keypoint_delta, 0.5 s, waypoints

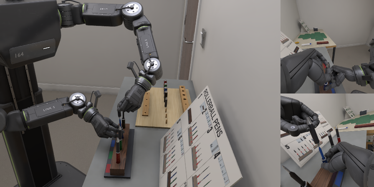R -65 544 721, 83 53 17, 19 0 -98, 7, tips 13 28 105, 19 47 106, 6 48 105, -8 36 47, -18 35 43. L -72 444 720, -67 75 0, 2 2 100, 2, tips 15 -28 90, 15 -48 92, 6 -38 52, -9 -36 47, -18 -35 43. Base. Camera 616, 1 46 89, 100 -2 0

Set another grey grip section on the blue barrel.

R499500500501501493498501507t500519493i498489495m499491496r500499501l501499501 L500514500500500496501500505t501494497i501506497m500500500r500500500l500500500 B500500499
